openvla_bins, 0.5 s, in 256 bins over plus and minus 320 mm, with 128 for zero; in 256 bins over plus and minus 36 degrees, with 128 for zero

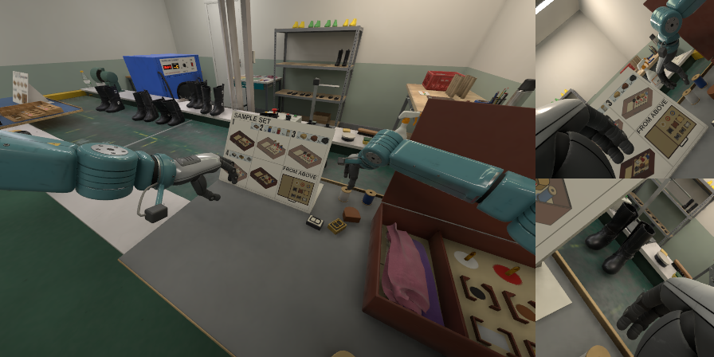R 292 7 642, 1 77 64, 23 -63 74, 49, tips 15 15 124, 21 79 125, 4 79 125. L -108 22 443, 28 53 80, -62 74 -27, 41, tips 15 -19 124, 21 -75 125, 4 -75 125. Base. Head 0 37. Camera 489, 0 -80 -60

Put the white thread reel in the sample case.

128 131 131 128 128 128 131 128 128 128 128 128 128 128 128 128 128 128 128 128 128 128 110 128 128 128 128 128 128 128 128 128 128 128 128 128 128
